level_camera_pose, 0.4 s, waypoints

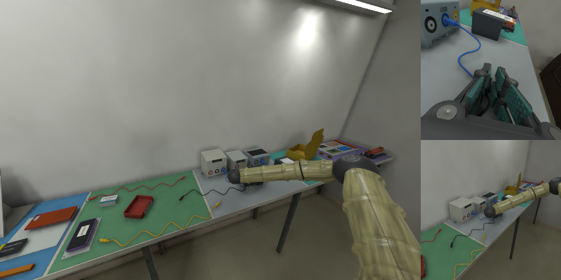R 327 606 732, 81 43 39, 42 2 -91, 11. Camera 638, 0 40 92, 100 0 0
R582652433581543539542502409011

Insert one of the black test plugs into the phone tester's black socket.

R582650433581544539543501410000
